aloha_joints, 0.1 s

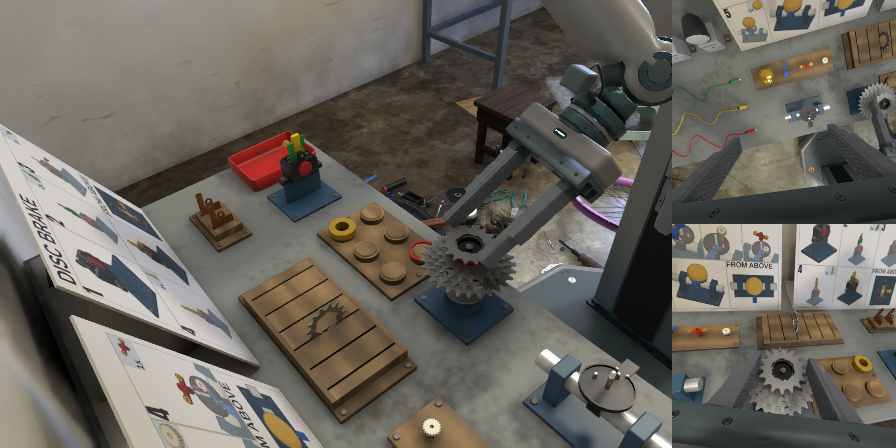R joints 119 -8 -122 120 -119 84 143, 570 59 971, 77 -12 -63, -15 -99 1, 67. L joints 128 48 -109 92 -65 99 -138, 589 343 1163, 0 0 -100, 0 -100 0, 128. Torso joints 660. Base. Camera 926 420 1430, -33 -68 -66, -86 50 -8
[2.238, 0.844, -1.905, 1.613, -1.135, 1.732, -2.409, 1.00, 2.075, -0.146, -2.124, 2.102, -2.071, 1.458, 2.492, 0.52, 0.660, 0.000, 0.000, 0.000]

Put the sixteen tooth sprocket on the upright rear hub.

[2.238, 0.844, -1.905, 1.612, -1.134, 1.733, -2.410, 1.00, 2.067, -0.149, -2.130, 2.099, -2.077, 1.459, 2.497, 0.46, 0.659, 0.000, 0.000, 0.000]
